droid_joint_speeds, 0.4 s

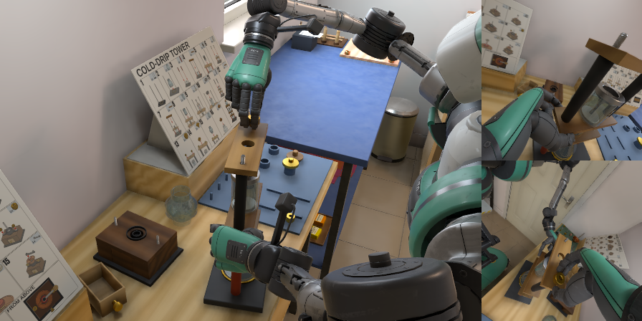R joints 112 36 -84 90 127 -76 -40, 452 -20 1160, 1 0 -100, -12 99 0, 29, tips 15 25 124, 24 69 125, 6 69 125, -10 41 66, -22 40 59. L joints -31 120 5 141 149 31 17, 419 117 983, 21 -82 -53, -97 -25 0, 35, tips 16 -12 124, 15 -78 125, 6 -45 62, -10 -43 56, -22 -42 51. Torso joints 269. Base. Camera 186 704 1565, 31 -78 -55, -92 -40 4

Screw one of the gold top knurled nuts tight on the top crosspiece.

[-0.15, -0.65, 0.16, -0.91, 0.22, -1.12, -1.55, 0.70, 0.000, 0.000, 0.000, 0.000, 0.000, 0.000, 0.000, 0.000, 0.000, 0.000, 0.000, 0.000, 0.000, 0.000, 0.000, -0.01, 0.00, 0.01, 0.00, 0.00, 0.00, 0.00, 0.80, -0.003, 0.000, 0.000, 0.000, 0.000, 0.000, 0.000, 0.000, 0.000, 0.000, 0.000, 0.000, 0.000, 0.000, 0.000, 0.002, 0.000, 0.000, 0.000]
